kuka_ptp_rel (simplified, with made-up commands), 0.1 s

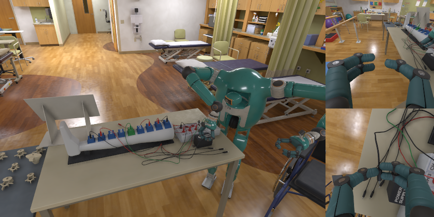R joints 112 43 -107 102 -95 64 15, 500 -96 134, 27 -12 -96, -38 -93 1, 2, tips 0 -11 129, 12 8 130, -12 9 131. L joints 76 100 -91 109 -141 -23 -42, 524 310 253, 69 -67 -28, -70 -72 -1, 19, tips 0 19 130, 12 -17 130, -12 -17 130. Torso joints 476. Base. Camera 1488 156 912, -76 -44 -49, -51 86 2

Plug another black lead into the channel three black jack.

R: PTP_REL {A1 0.56, A2 4.13, A3 -0.64, A4 3.56, A5 -3.50, A6 -2.45, A7 -4.55}
R: GRIP(0.0)
L: PTP_REL {A1 -0.18, A2 -0.28, A3 -0.09, A4 -0.20, A5 0.06, A6 -0.01, A7 -0.09}
L: GRIP(18.6)
SET_torso({t1 0.8})
